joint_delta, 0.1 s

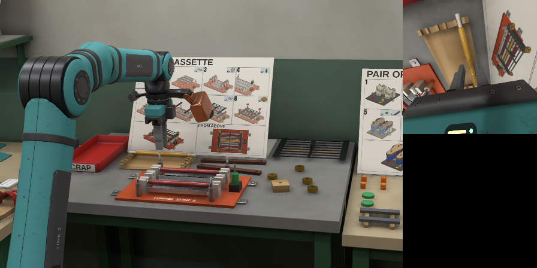R joints -17 18 83 0 78 89, 808 224 51, 0 0 -100, 95 31 0, 23. Camera -598 -880 598, 79 54 -28, 55 -83 -4

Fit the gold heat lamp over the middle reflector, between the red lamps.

R500503516500481500500
